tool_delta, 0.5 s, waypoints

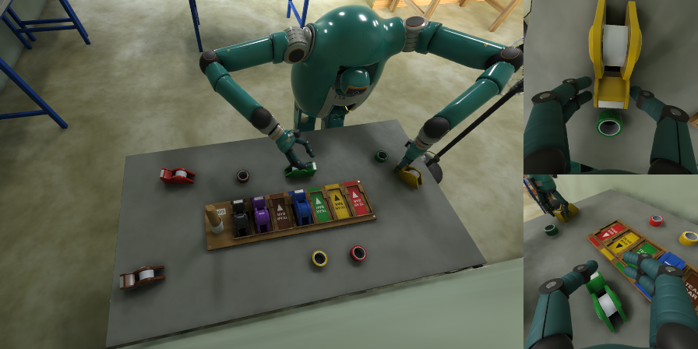R 194 738 492, 77 50 -39, -45 0 -89, 36, tips 0 -27 145, 12 26 146, -12 27 147. L 616 839 538, 3 100 -2, -75 1 -66, 53, tips 0 36 145, 12 -35 147, -12 -35 146. Base. Camera 879, 2 87 50, 100 -3 0

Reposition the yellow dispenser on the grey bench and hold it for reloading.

R500501500500499500501t500500500i500499500m500500500 L495501501499577500499t500499500i500501500m500501500 B500500500
